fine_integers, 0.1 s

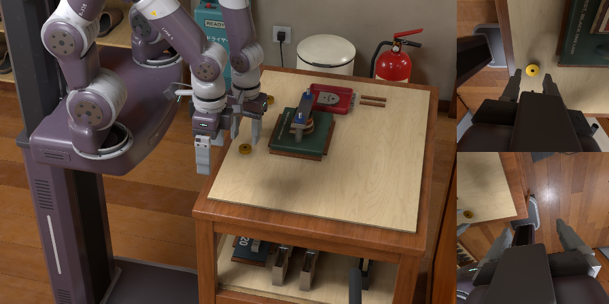R 299 -175 194, -1 0 -100, 0 -100 0, 94. L 312 89 61, 0 0 -100, 98 -18 0, 46. Base. Camera 659 -1408 1162, -20 77 -60, 97 25 -1
29864,-17534,19444,31400,0,-88,9400,31231,8862,6119,24161,20078,-61,4646,0,0,0

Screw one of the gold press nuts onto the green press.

29856,-17540,19440,31397,-1,-96,9400,31196,8820,6091,24173,20093,-58,4646,-24,-8,-1
